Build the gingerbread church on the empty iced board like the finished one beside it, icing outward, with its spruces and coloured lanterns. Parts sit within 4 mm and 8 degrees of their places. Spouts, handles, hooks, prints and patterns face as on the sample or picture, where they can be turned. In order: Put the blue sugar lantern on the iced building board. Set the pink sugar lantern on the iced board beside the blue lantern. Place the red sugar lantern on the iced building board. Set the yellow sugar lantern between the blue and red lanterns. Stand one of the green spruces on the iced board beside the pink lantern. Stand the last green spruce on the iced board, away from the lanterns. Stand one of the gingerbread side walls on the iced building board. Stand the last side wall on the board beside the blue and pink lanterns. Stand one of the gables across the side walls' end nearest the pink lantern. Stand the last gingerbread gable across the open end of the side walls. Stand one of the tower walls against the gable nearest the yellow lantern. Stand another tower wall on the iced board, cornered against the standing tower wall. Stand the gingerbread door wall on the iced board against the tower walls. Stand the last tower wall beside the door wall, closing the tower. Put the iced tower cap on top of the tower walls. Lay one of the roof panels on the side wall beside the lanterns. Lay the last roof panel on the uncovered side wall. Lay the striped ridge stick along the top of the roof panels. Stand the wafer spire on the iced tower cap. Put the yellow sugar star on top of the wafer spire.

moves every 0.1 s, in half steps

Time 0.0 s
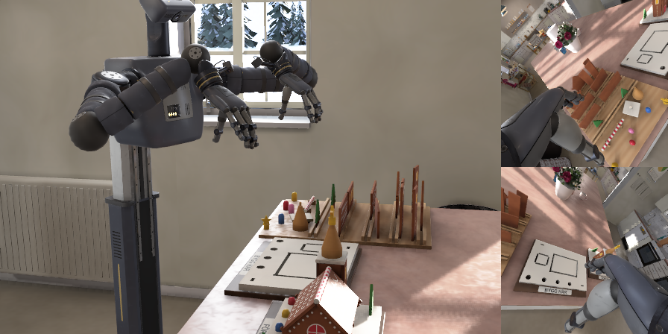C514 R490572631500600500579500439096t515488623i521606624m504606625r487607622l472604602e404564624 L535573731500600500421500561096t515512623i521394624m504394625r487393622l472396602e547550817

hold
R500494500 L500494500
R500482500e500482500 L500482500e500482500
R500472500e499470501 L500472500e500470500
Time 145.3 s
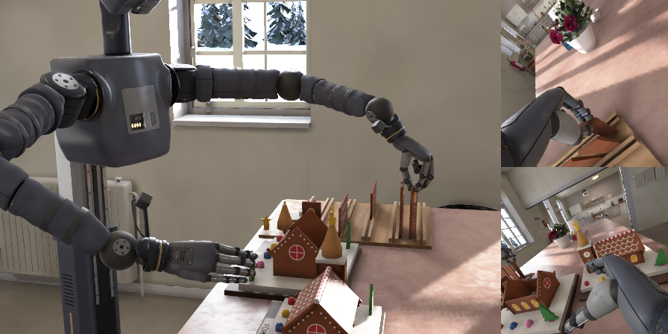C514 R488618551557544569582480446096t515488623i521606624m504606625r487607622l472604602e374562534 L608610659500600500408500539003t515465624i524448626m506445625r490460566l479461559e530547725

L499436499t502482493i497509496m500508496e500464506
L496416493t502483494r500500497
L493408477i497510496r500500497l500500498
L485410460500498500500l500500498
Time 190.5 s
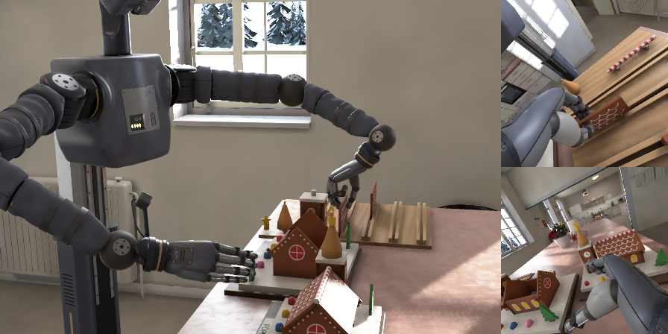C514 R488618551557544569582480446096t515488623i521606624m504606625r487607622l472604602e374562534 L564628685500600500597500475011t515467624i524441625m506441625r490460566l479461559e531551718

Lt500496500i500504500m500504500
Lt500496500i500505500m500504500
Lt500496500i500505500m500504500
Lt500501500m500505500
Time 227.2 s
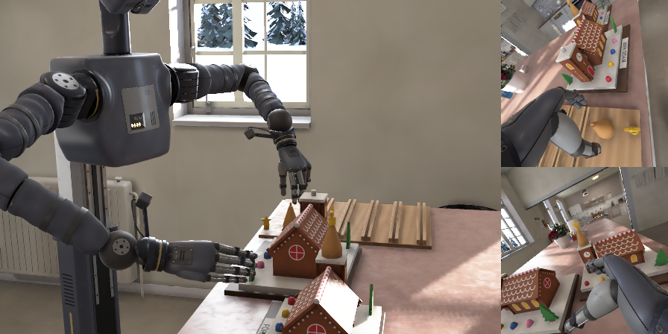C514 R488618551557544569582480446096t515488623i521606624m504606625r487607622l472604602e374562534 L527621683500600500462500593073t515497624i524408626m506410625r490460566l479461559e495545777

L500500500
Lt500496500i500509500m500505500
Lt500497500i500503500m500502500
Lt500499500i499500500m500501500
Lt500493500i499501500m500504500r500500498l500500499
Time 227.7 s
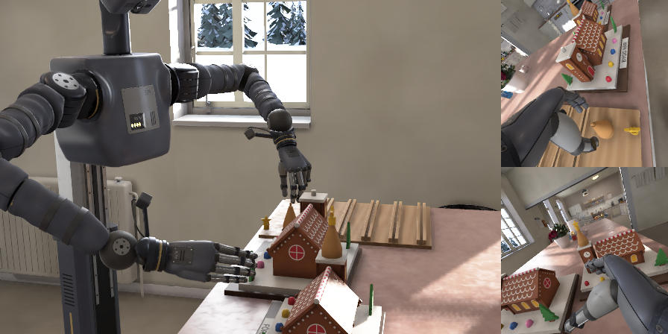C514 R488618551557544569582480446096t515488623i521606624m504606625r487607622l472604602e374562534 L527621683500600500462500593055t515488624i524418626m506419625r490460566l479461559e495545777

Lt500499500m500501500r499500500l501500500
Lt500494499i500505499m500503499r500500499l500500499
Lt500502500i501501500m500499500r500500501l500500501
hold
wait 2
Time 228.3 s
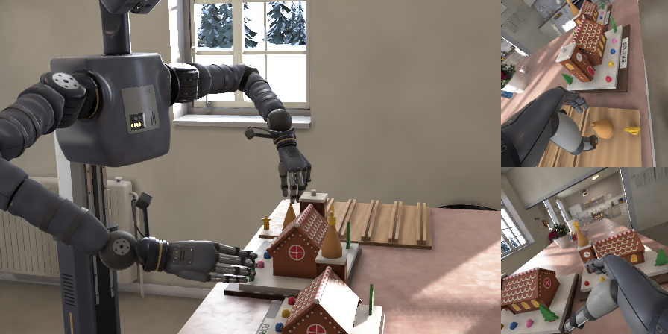C514 R488618551557544569582480446096t515488623i521606624m504606625r487607622l472604602e374562534 L527621683500600500462500593051t515486624i524420626m506420625r490460566l478461560e495545777

L500514500
L500528500
L500538500
L500542500
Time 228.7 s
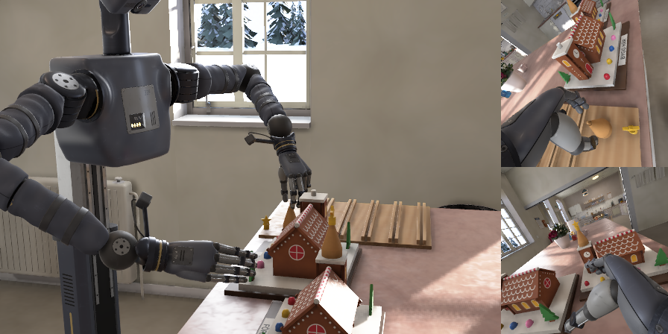C514 R488618551557544569582480446096t515488623i521606624m504606625r487607622l472604602e374562534 L527626683500600500462500593052t515487624i524419626m506420625r490460566l478461560e497546776

L500544500
L499544501
L497544500
L500540500e522504483
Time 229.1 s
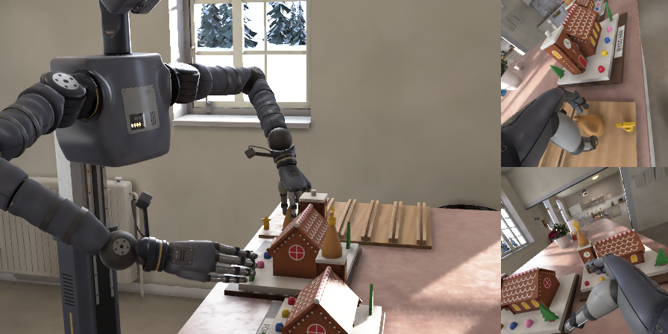C514 R488618551557544569582480446096t515488623i521606624m504606625r487607622l472604602e374562534 L527636683500600500462500593052t515487624i524419626m506420625r490460566l478461560e501548773

L500534500e518502484
L503528500
L499518501
hold
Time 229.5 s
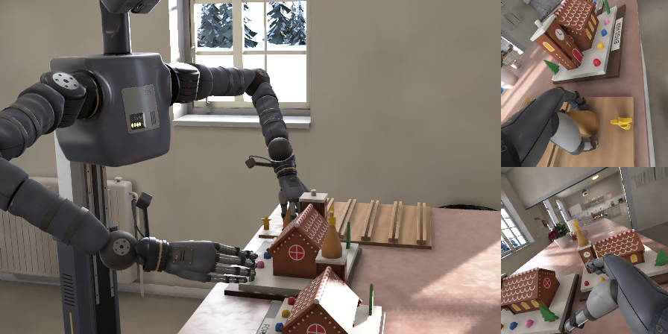C514 R488618551557544569582480446096t515488623i521606624m504606625r487607622l472604602e374562534 L527642683500600500462500593052t515487624i524419626m506420625r490460566l478461560e504549770

hold
hold
Lt500496500i500505500m500504500
Lt500495500i500506500m500505500
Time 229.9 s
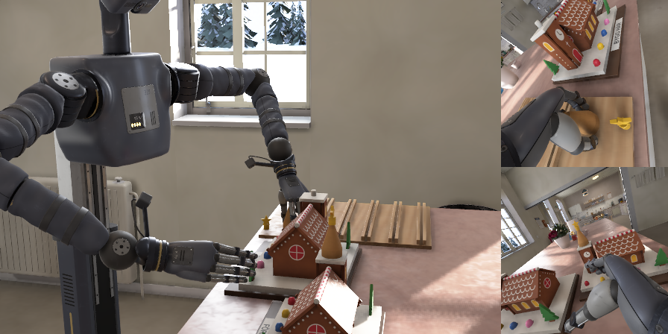C514 R488618551557544569582480446096t515488623i521606624m504606625r487607622l472604602e374562534 L527642683500600500462500593048t515485624i524422626m506422625r490460566l478461560e504549770

Lm500505500
Lt500496500i500507500m500505500
L500500500t500496500i500507500m500505500
Lt500496500i500507500m500505500
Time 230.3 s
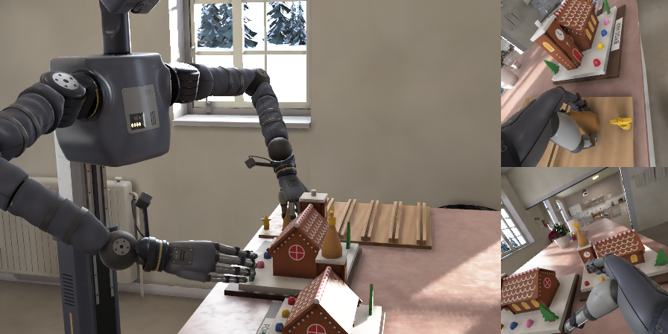C514 R488618551557544569582480446096t515488623i521606624m504606625r487607622l472604602e374562534 L527642683500600500462500593039t515482625i524429626m506427625r490460566l478461560e504549770

Lt500499500i499503499m500501500
Lt500493499i499504499m500502499r500500499l501500499
Lt501487497i499506498m500504498r500500497l501500497
Lt501484497i499507498m500505498
Li499508498r500500497
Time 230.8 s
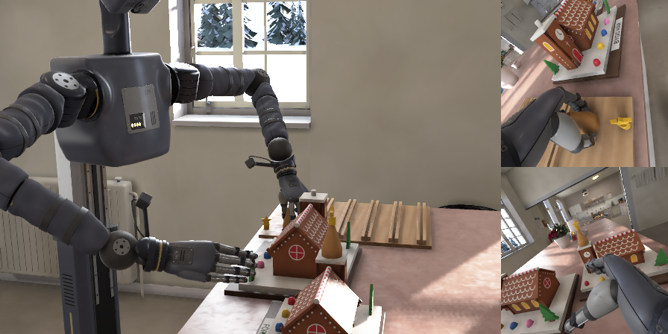C514 R488618551557544569582480446096t515488623i521606624m504606625r487607622l472604602e374562534 L527642683500600500462500593036t515480624i524430625m506428625r490460563l479461557e504549770

Lt501485497i499509498m500507498r500500497l501500497
Lr500500497
Lr500500497
Lr500500497l500500498
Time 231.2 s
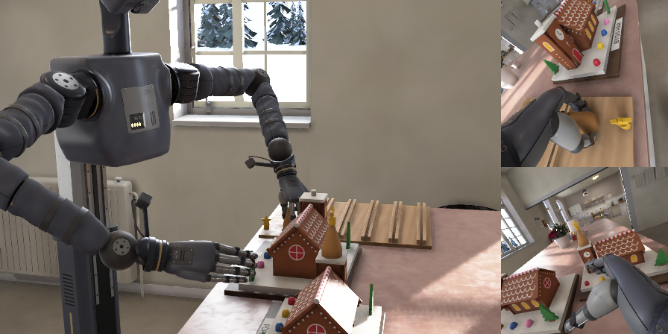C514 R488618551557544569582480446096t515488623i521606624m504606625r487607622l472604602e374562534 L527642683500600500462500593035t515480624i524430625m506428625r491460560l480461555e504549770

L500496500
L500482500r500499498l500500498
L499466499
L500448492
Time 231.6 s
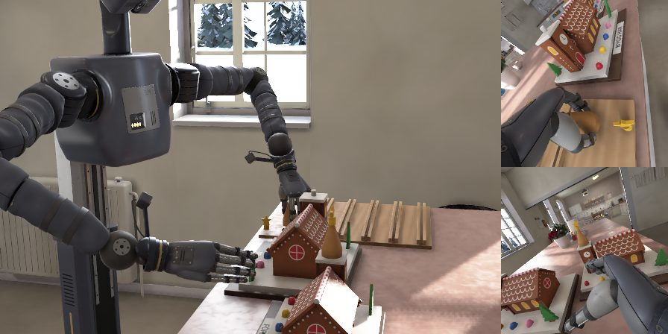C514 R488618551557544569582480446096t515488623i521606624m504606625r487607622l472604602e374562534 L527637683500600500462500593035t515480624i524430625m506428625r491460558l479461553e502548772

L502432482500504500500r499499499l500499499
L508420464501506499500
L510412445501506499500
L512412433501506499500t502485497r500499499l500499499
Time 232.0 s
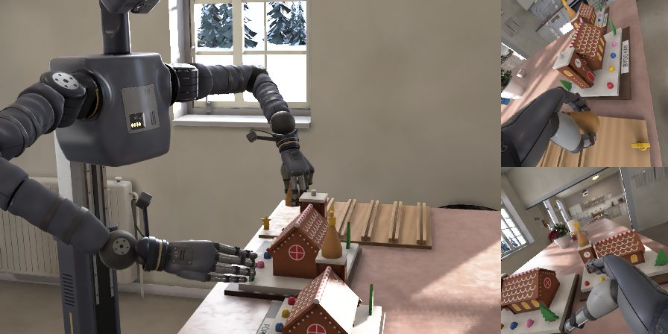C514 R488618551557544569582480446096t515488623i521606624m504606625r487607622l472604602e374562534 L529619674501600500466500594035t515480624i524430625m506428625r490459557l479460552e503546771

L514414429500506500500
L515418424500506500500
Re500502500 L516422422500506500500r500499499l500499500e554472438
L517430415500506500500
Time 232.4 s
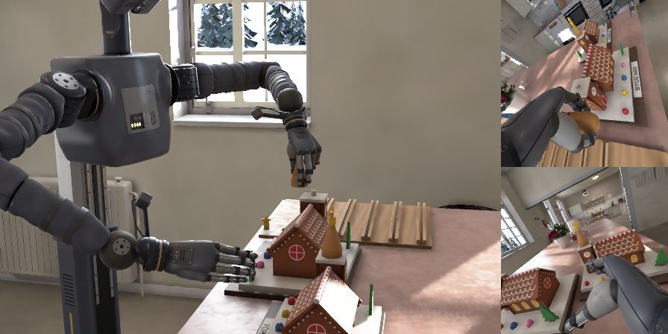C514 R488618551557544569582480446096t515488623i521606624m504606625r487607622l472604602e374562534 L532602657501600500471500596035t515480624i524430625m506428625r490458556l478459551e514542760

L522438411500506500500
L523454409499506501500
L523470412499504501500
L521490430499504501500
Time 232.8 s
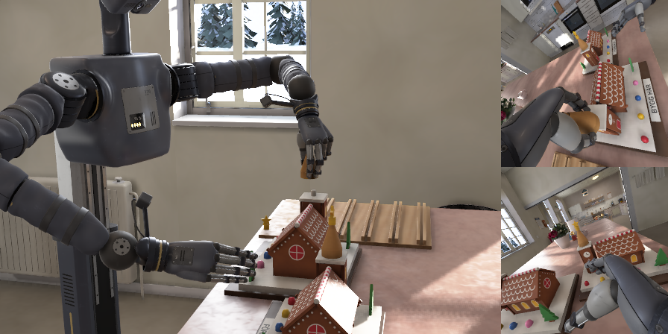C514 R488618551557544569582480446096t515488623i521606624m504606625r487607622l472604602e374562534 L537593637500600500474500597035t515480624i524430625m506428625r490458556l478458551e524537742

L515504451
L508518476499502499500
L502524493
L499518501
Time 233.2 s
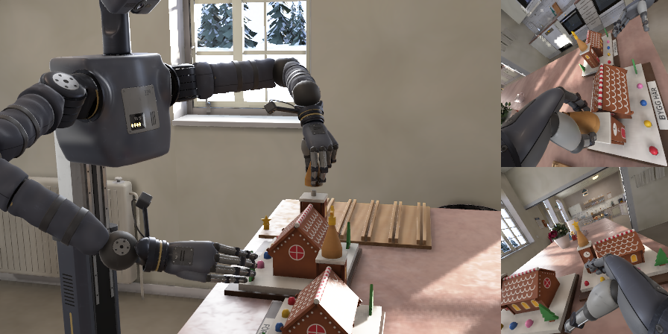C514 R488618551557544569582480446096t515488623i521606624m504606625r487607622l472604602e374562534 L539597632500600500476500597035t515480624i524430625m506428625r490458556l478458551e527538735

hold
hold
hold
L500504500e500492497
L501510499500500497500e502496493
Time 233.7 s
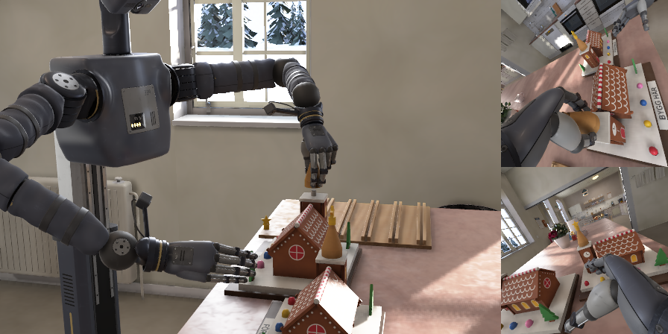C514 R488618551557544569582480446096t515488623i521606624m504606625r487607622l472604602e374562534 L538598632500600500476500597035t515480624i524430625m506428625r490458556l478458551e527538735

L501510499
L499510499
L499508501
L499506501
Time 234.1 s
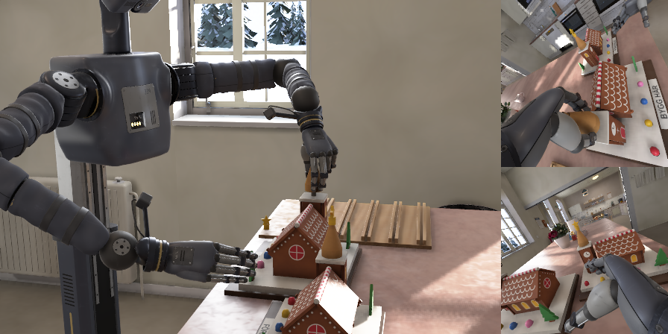C514 R488618551557544569582480446096t515488623i521606624m504606625r487607622l472604602e374562534 L539600632501600500476500597035t515480624i524430625m506428625r490458556l478458551e527539735

L500508500
L500510500
L500510500
L500508500
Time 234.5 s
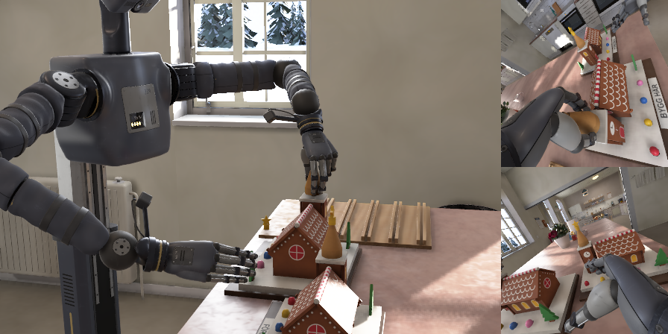C514 R488618551557544569582480446096t515488623i521606624m504606625r487607622l472604602e374562534 L539602632501600500476500597035t515480624i524430625m506428625r490458556l478458551e527540734

L500506500
L499504501
hold
hold
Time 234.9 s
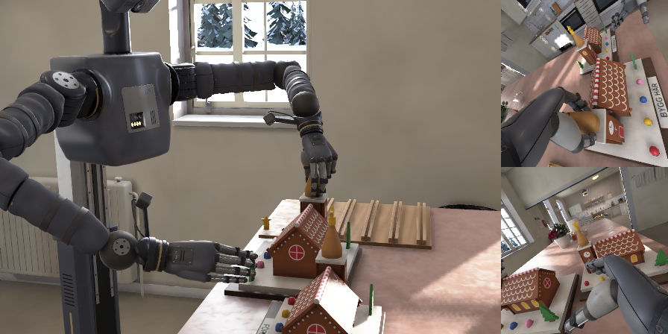C514 R488618551557544569582480446096t515488623i521606624m504606625r487607622l472604602e374562534 L539603632501600500476500597035t515480624i524430625m506428625r490458556l478458551e527540734

hold
Lt501493499i499504499m500503499
L500498500t501500500i500501500m500501500
Lt500502500i500498500m500498500
Lt500502500i500497500m500497500
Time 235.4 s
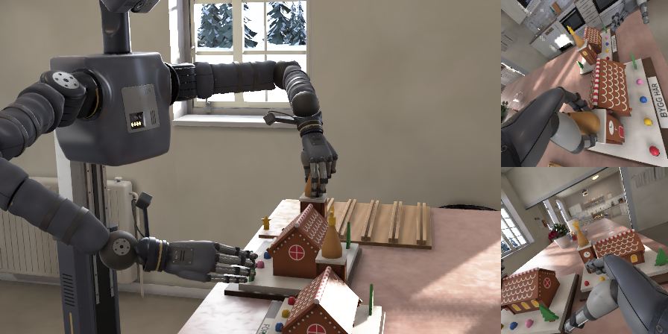C514 R488618551557544569582480446096t515488623i521606624m504606625r487607622l472604602e374562534 L539603632501600500476500597039t516482624i524428626m506427625r490458556l478458551e527540735

Lt500503500i500496500m500496500
Lt500507500i500491500m500493500r500501502l500501501
Lr500503503l500500503
Lt499503500m500495500r500502506l500501504
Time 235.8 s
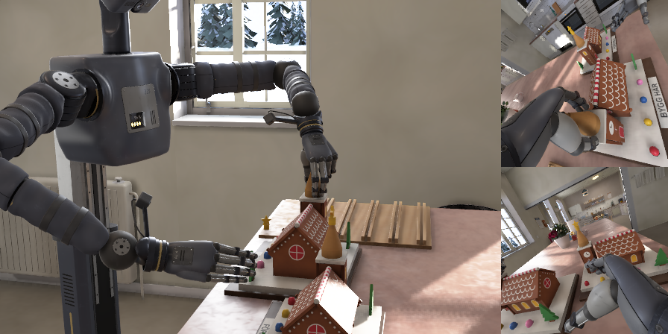C514 R488618551557544569582480446096t515488623i521606624m504606625r487607622l472604602e374562534 L539603632501600500476500597053t516488624i524420626m507420625r490460558l478459553e527540734

Lt499497500i500501500m500501500r500501509l501502507
L500488500t500488500i500511500m500510500r500500507
L500472500t500495500i499502500m500502500
L500450500t501491499i499504499m500503499r500499499l501500500
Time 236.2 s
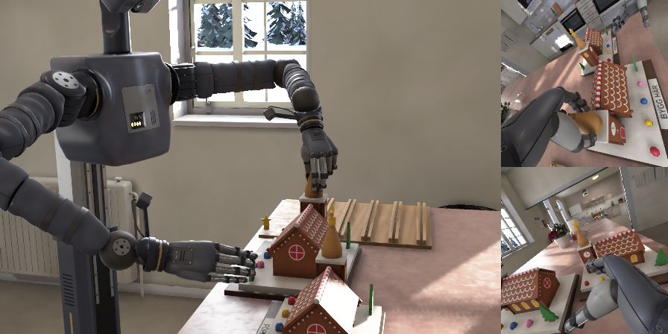C514 R488618551557544569582480446096t515488623i521606624m504606625r487607622l472604602e374562534 L539599632501600500476500597041t515481624i524425626m507425625r490460566l479461559e527539735

L499430501t501486498i499506499m500505499r500500497l500500497
L499424501t501485497m500508499l501500497e496466501
L500430500t499500501i500504501m500503501r500500502l500500502
L498450507t499504501i500499500l500500503
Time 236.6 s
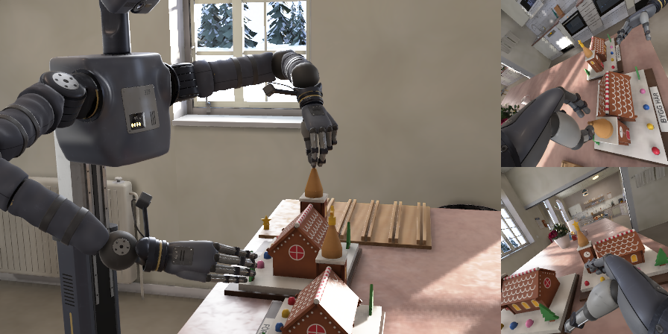C514 R488618551557544569582480446096t515488623i521606624m504606625r487607622l472604602e374562534 L538583632501600500476501597025t516471623i523431625m507430625r490460565l479461558e526533736

L493476519500502500500t499499500i500502500m500501500r500499501l500500501
L485502543500506500500t500503500i501500500m500501500r500500501l500500501
L478522565499510501500
L472538582499512501500t500505501
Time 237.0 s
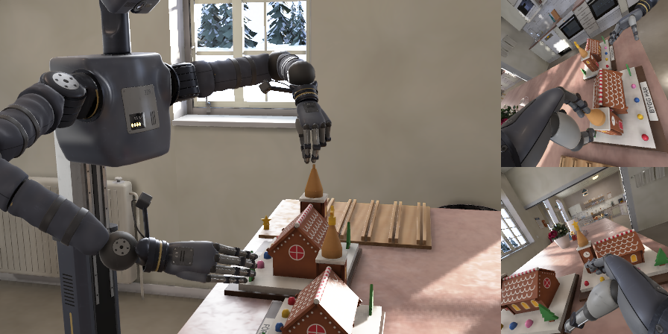C514 R488618551557544569582480446096t515488623i521606624m504606625r487607622l472604602e374562534 L535585643501600499481501598029t515474624i524431625m507430625r490460566l479461560e523534745

L467548592500512500500
L465560593500514500500
L464566589499516501500
L463572582500514503500
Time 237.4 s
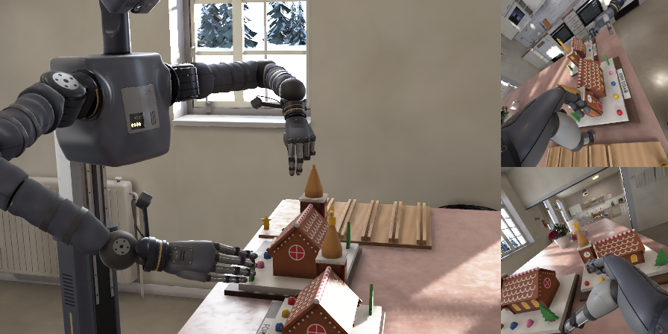C514 R488618551557544569582480446096t515488623i521606624m504606625r487607622l472604602e374562534 L527598663501600498492502600030t515476624i524431625m507430625r490460566l479461560e511541763

L461578576501512501500
L457580571501512501500
L451580568501508501500
L449578560503506500500
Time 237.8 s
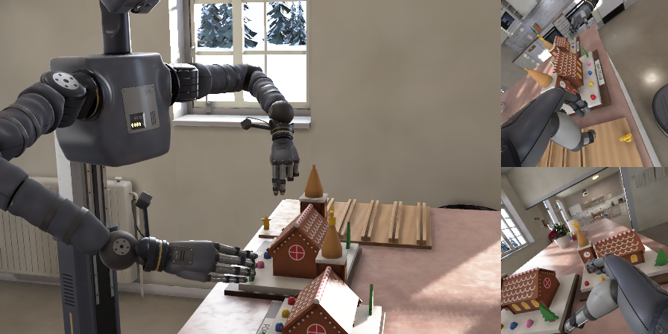C514 R488618551557544569582480446096t515488623i521606624m504606625r487607622l472604602e374562534 L517616678500600499499501600030t515476624i524431625m507430625r490460566l479461560e499545775

L449574551
L461564538501504501500
L478550520
L491532508
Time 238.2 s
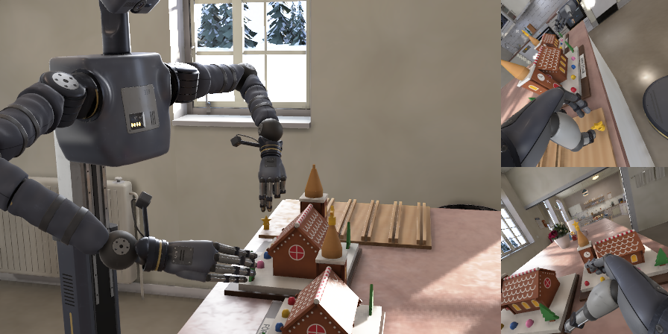C514 R488618551557544569582480446096t515488623i521606624m504606625r487607622l472604602e374562534 L510629685500600500501500600030t515476624i524431625m507430625r490460566l479461560e494546778

hold
hold
hold
L500508500t500495500i500505500m500504500
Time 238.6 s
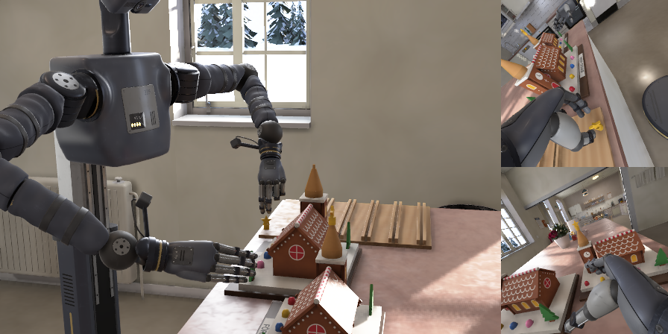C514 R488618551557544569582480446096t515488623i521606624m504606625r487607622l472604602e374562534 L510630685500600500501500600030t515476624i524431625m507430625r490460566l479461560e494546778

L500520500
L501526499i500505500m500505500
L501528499t500496500i500506500m500505500
L500526500t500496500i500505500m500505500
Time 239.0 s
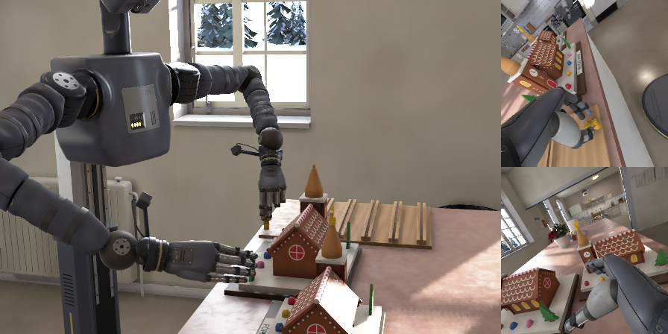C514 R488618551557544569582480446096t515488623i521606624m504606625r487607622l472604602e374562534 L510635685500600500501500600020t515471624i524436626m507436625r490460566l479461560e497547776

L499522501i500506500m500505500
L499512501t500496500i499506500m500505500
Lt500496500i500506500m500505500
Lt500496500i500506500m500505500
